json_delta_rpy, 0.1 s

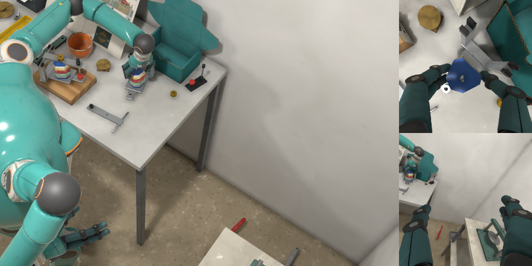R 155 -370 347, 90 42 -9, 40 -76 52, 126, tips 0 -75 146, 12 74 147, -12 74 147. L 460 317 81, -3 30 -95, 99 10 0, 53, tips 0 35 145, 12 -33 147, -12 -38 147. Base. Camera 143 -971 1629, 25 51 -83, 95 -31 10

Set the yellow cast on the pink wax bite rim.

{"left": {"position": {"x": 0.0, "y": 0.0, "z": -3.2}, "grip": 0.31}}
